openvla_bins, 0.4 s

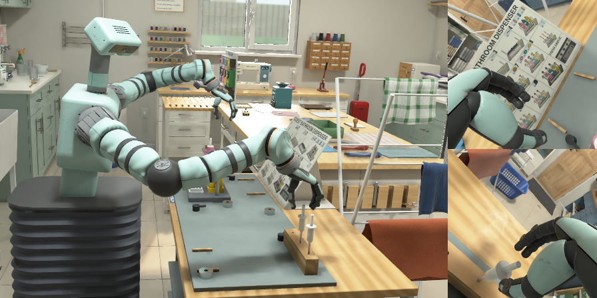R 212 150 1384, -4 97 24, 99 0 17, 39, tips 12 13 104, 20 65 105, 6 65 105. L 1 -124 1998, -4 97 24, -98 -8 17, 41, tips 13 -13 104, 20 -66 106, 6 -66 105. Base. Camera 631, 5 -97 -24

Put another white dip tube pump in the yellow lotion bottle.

127 150 133 128 128 128 85 128 130 128 128 123 128 128 124 128 128 128 128 128 128 128 128 128 128 128 128 128 128 128 128 128 128 128 128
